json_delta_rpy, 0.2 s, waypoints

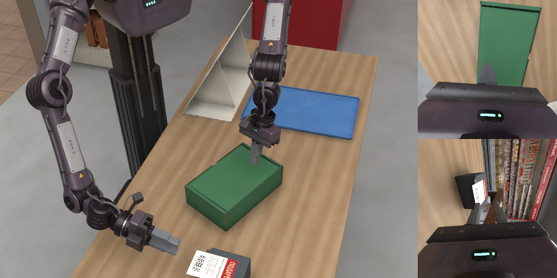R 628 -371 125, 84 48 -26, 23 13 97, 30. L 560 -24 155, 5 -25 -97, -99 -10 -2, 0. Base. Camera 1316 -760 1168, -60 45 -66, 64 77 -5

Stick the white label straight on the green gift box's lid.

{"right": {"position": {"x": 22.7, "y": 11.7, "z": -36.9}, "rotation": {"roll": 0.1, "pitch": 0.1, "yaw": 0.0}, "grip": 0.18}, "left": {"position": {"x": 0.4, "y": -0.7, "z": -0.6}, "rotation": {"roll": -0.5, "pitch": -0.5, "yaw": -0.5}}, "base": {"forward": 0.2, "left": -0.1, "turn_left": 0.0}}
